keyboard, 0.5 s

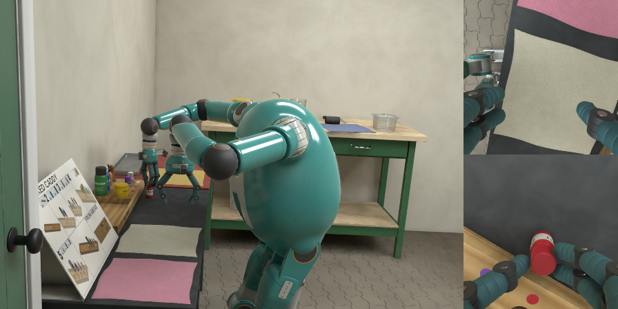R -311 597 2060, 0 100 0, 61 0 -79, 21, tips 0 -19 145, 12 20 146, -12 19 146. L -141 501 1555, -1 100 0, -98 -1 -21, 69, tips 0 44 145, 12 -42 146, -12 -42 146. Base. Camera 1461, 1 22 98, 100 -5 0

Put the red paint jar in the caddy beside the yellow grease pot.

R> x20 thumb 0 7 -1 index 0 -4 0 middle 0 -6 1
